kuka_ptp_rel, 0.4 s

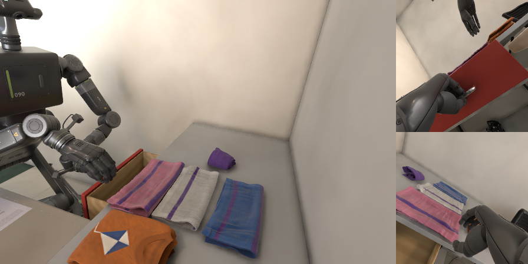R joints 52 27 -40 97 25 -63 37, 633 -109 892, 31 19 -93, 93 15 34, 40, tips 15 20 124, 21 74 125, 4 75 125, -13 75 122, -27 77 109. L joints 35 18 -93 89 -58 -91 107, 458 44 692, 78 13 -62, -61 -8 -79, 0, tips 15 -46 123, 20 -53 125, 3 -49 124, -12 -54 121, -28 -59 110. Torso joints 239. Base. Camera 1110 -492 1304, -38 83 -40, 89 45 9

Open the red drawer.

L: PTP_REL {A1 -1.68, A2 0.11, A3 -0.61, A4 1.71, A5 -1.67, A6 -1.81, A7 -0.89}
